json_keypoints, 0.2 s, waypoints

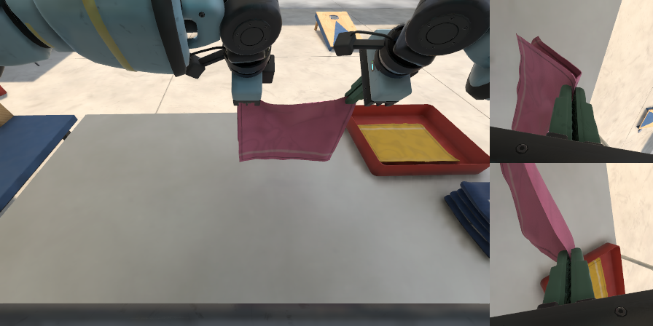R 572 -232 299, 53 0 -85, 85 0 53, 2. L 574 -4 299, 53 -1 -85, 85 -1 53, 2. Base. Head 0 50. Camera 190 0 530, 64 0 -77, 0 -100 0
{"right": {"points": [507.8, -231.9, 400.6, 562.1, -232.1, 293.0, 581.1, -232.1, 304.9]}, "left": {"points": [510.3, -2.7, 400.2, 583.6, -4.1, 304.5, 564.6, -3.9, 292.6]}, "base": [0.0, 0.0, 0.000], "head": [0.001, 0.873]}

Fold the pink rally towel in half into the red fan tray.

{"right": {"points": [507.3, -232.2, 400.8, 562.7, -232.4, 293.8, 579.7, -232.4, 304.5]}, "left": {"points": [509.8, -3.0, 400.4, 582.4, -4.3, 304.4, 564.9, -4.1, 293.3]}, "base": [2.7, -33.5, -0.005]}
